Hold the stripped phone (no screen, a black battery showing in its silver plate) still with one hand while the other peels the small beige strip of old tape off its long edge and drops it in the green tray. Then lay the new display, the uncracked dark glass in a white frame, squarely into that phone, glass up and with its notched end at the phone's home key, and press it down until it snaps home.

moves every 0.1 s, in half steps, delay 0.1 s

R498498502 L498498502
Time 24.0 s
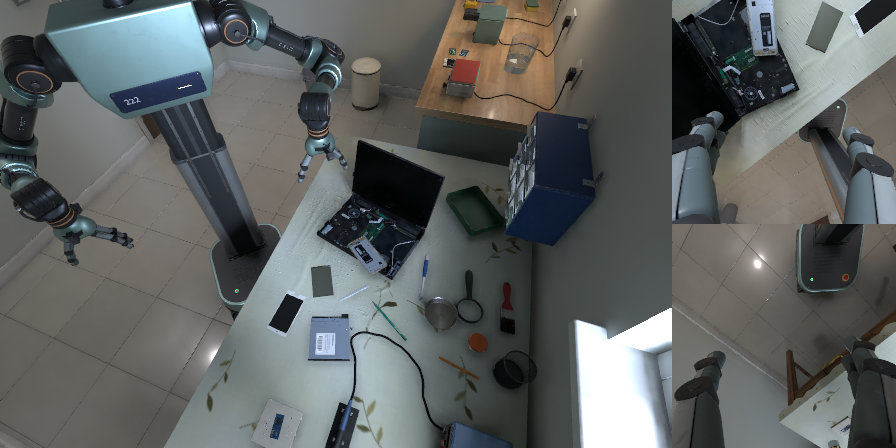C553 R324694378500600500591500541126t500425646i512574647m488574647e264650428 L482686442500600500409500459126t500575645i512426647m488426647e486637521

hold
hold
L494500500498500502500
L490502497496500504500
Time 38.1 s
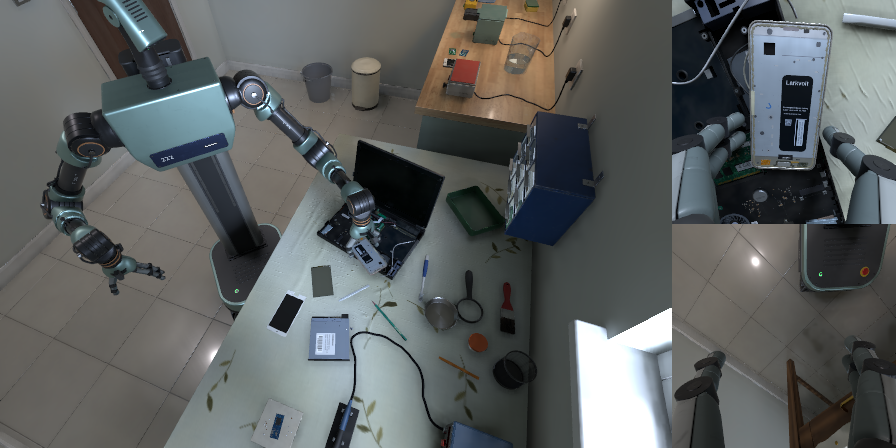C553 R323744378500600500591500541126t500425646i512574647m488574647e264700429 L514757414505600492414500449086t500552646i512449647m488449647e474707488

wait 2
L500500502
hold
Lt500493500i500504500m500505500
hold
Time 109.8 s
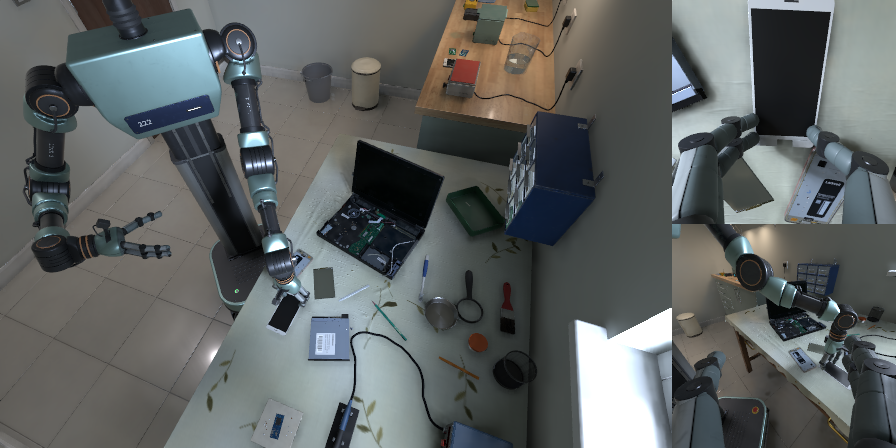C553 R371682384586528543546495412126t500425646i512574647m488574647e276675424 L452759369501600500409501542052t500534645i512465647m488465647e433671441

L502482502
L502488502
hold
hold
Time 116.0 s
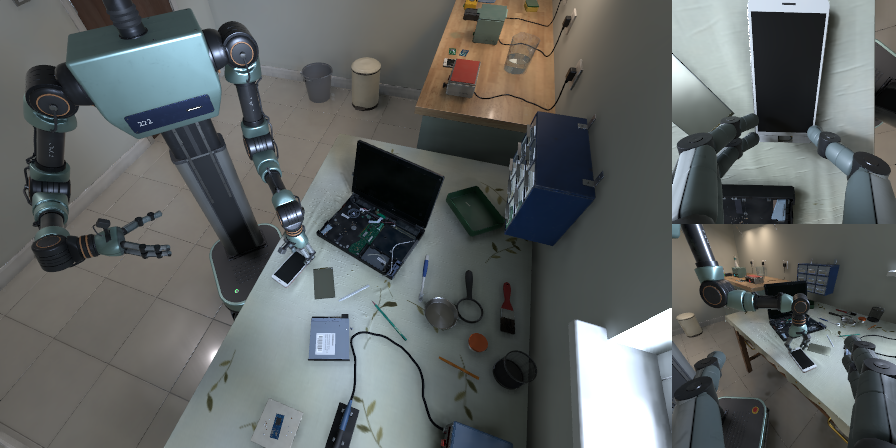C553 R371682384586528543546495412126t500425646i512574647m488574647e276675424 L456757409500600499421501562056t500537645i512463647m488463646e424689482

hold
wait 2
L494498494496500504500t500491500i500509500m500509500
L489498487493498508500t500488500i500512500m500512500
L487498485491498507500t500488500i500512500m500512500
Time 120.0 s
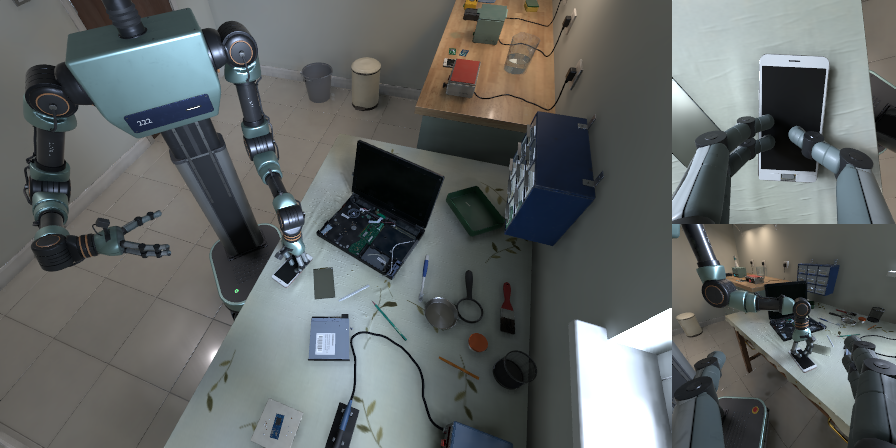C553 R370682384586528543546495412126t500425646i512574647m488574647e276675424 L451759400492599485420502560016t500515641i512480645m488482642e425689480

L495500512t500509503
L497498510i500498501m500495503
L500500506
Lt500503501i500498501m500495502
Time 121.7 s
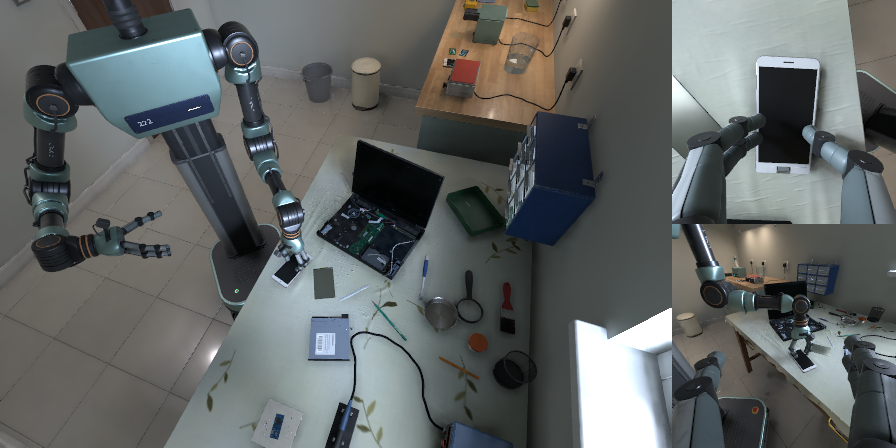C553 R371682384586528543546495412126t500425646i512574647m488574647e276675424 L451755401490599486420500560048t500532646i512470647m488465648e424689481

L508446507m500499499
L512438507
L514438507
L514440507
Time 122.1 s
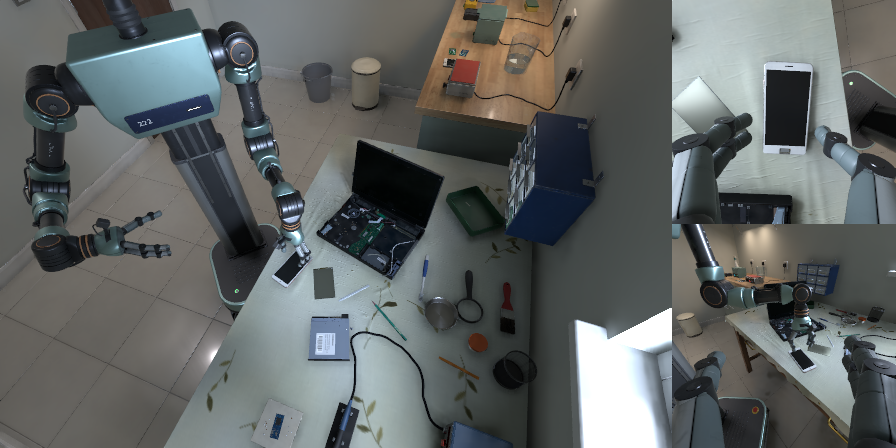C553 R370681384586528543546495412126t500425646i512574647m488574647e276675424 L452744402490599486420500560069t500544646i512457647m488456647e425689482

L514448507
L512460507
L508472507
L506480504
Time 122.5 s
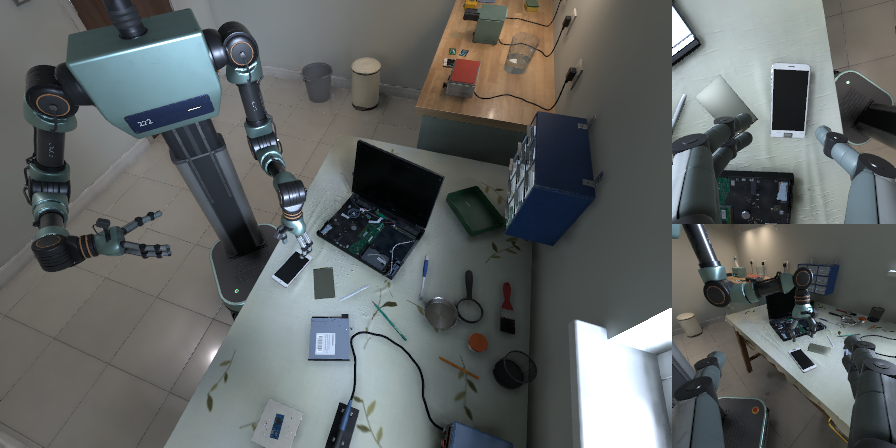C553 R371682384586528543546495412126t500425646i512574647m488574647e276675424 L455733403490599486420500560070t500544646i512457647m488457646e428689482

hold
hold
L500498502
L500498502
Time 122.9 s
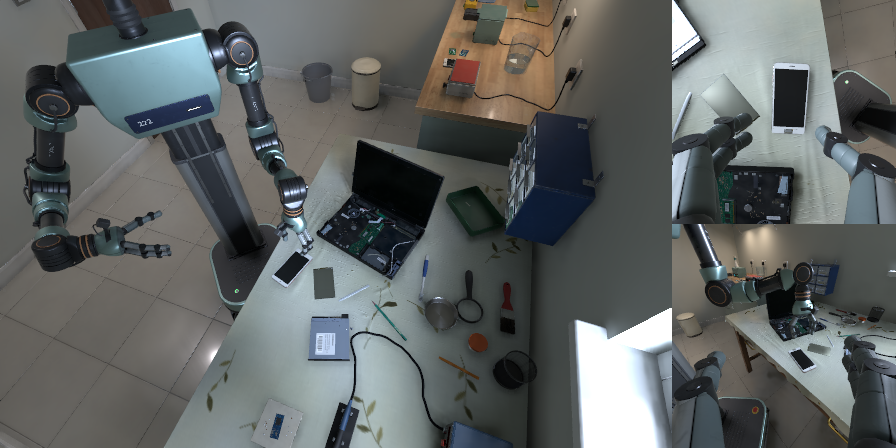C553 R371682384586528543546495412126t500425646i512574647m488574647e276675424 L456731403490599486420500560070t500544646i512457647m488457646e429689482

hold
hold
hold
hold
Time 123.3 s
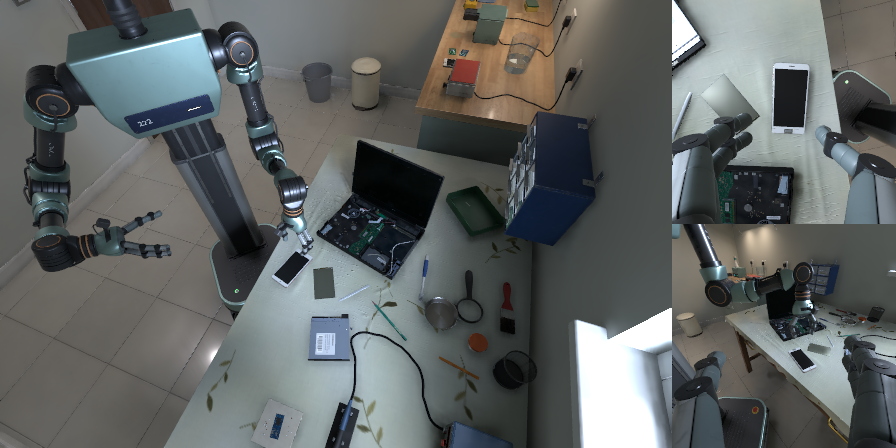C553 R371682384586528543546495412126t500425646i512574647m488574647e276675424 L456731403490599486420500560070t500544646i512457647m488457646e429689482

hold
hold
hold
hold
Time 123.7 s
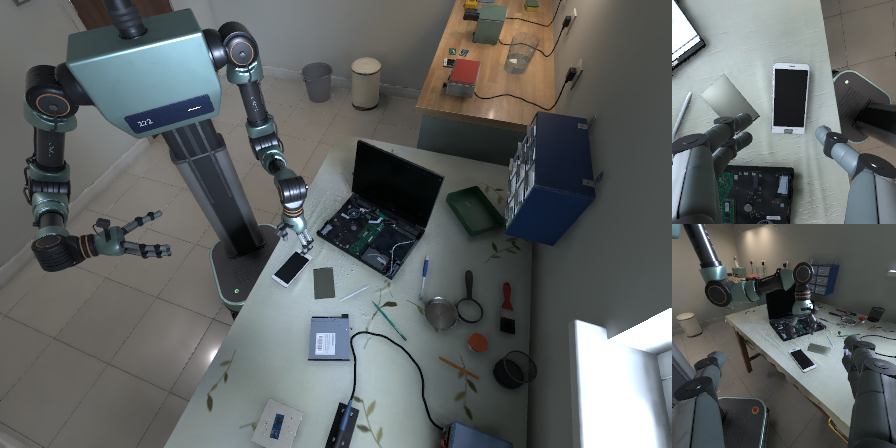C553 R371682384586528543546495412126t500425646i512574647m488574647e276675424 L456731403490599486420500560070t500544646i512457647m488457646e429689482

done
